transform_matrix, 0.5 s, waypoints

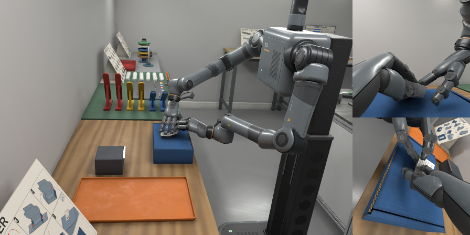R 505 -203 64, 4 -8 -100, 30 95 -6, 50, tips 72 87 86, 34 148 90, 6 158 95, -22 148 93. L 479 -100 113, 69 -57 -46, -67 -25 -70, 3, tips 15 -41 123, 24 -57 125, 6 -65 124, -15 -70 121. Base. Camera 665 1212 693, -12 -92 -37, -99 10 5
right matrix: -0.954 0.298 0.037 0.505 0.295 0.952 -0.077 -0.203 -0.058 -0.063 -0.996 0.064; gripper: 0.050; thumb: 0.072 0.087 0.086; index: 0.034 0.148 0.090; middle: 0.006 0.158 0.095; ring: -0.022 0.148 0.093
left matrix: -0.280 -0.670 0.687 0.479 -0.785 -0.252 -0.566 -0.100 0.553 -0.698 -0.455 0.113; gripper: 0.003; thumb: 0.015 -0.041 0.123; index: 0.024 -0.057 0.125; middle: 0.006 -0.065 0.124; ring: -0.015 -0.070 0.121
base: 0.000 0.000 0.000

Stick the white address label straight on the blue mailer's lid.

right matrix: -0.955 0.295 0.030 0.504 0.291 0.952 -0.094 -0.204 -0.057 -0.081 -0.995 0.061; gripper: 0.046; thumb: 0.071 0.087 0.086; index: 0.034 0.144 0.094; middle: 0.006 0.154 0.100; ring: -0.022 0.147 0.093
left matrix: -0.280 -0.670 0.687 0.480 -0.784 -0.253 -0.566 -0.100 0.553 -0.698 -0.455 0.113; gripper: 0.024; thumb: 0.016 -0.027 0.123; index: 0.025 -0.066 0.125; middle: 0.006 -0.075 0.124; ring: -0.015 -0.078 0.121
